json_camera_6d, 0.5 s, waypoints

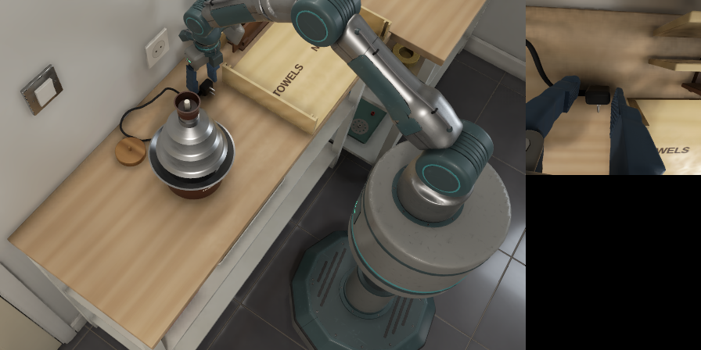R -145 -273 1584, -2 43 90, 76 -58 29, 52. Base. Camera 1329, 6 -46 -89
{"arm": {"position": [-0.145, -0.273, 1.584], "rotation": [-0.649, -0.691, 0.318, 0.760, -0.579, 0.294], "gripper": 0.052}, "base": [0.000, 0.000, 0.000]}

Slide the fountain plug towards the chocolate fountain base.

{"arm": {"position": [-0.146, -0.273, 1.584], "rotation": [-0.645, -0.697, 0.314, 0.764, -0.575, 0.293], "gripper": 0.031}, "base": [0.000, 0.000, 0.000]}
